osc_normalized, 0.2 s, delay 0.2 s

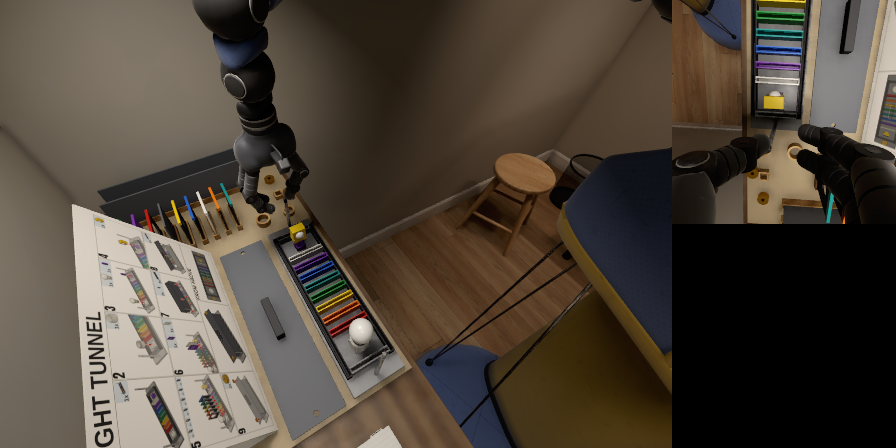R 609 -378 180, -2 -2 -100, 93 37 -3, 29, tips 0 -27 177, 15 25 178, -15 26 178. Base. Camera 549 94 663, -9 -62 -78, -99 13 1

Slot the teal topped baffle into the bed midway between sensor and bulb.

[0.260, -0.184, -0.023, 0.026, -0.040, -0.001, 0.87, 0.000, 0.053, 0.000, 0.000, -0.044, -0.006, 0.000, -0.058, 0.000, 0.000, 0.000, 0.000]
